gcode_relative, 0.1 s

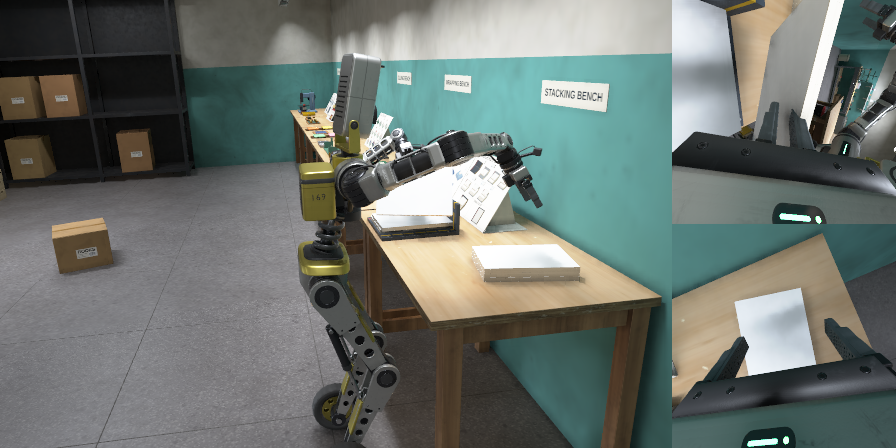R 606 -176 250, 48 -15 -86, -16 -98 8, 107. L 349 334 251, 11 -80 -59, -15 -60 79, 16. Base. Camera -162 -1706 700, 9 95 -30, 99 -10 -4

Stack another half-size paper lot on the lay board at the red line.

T2 G91 G1 X-7.9 Y21.0 Z-2.1 A0.0 B0.0 C1.9 S0.2
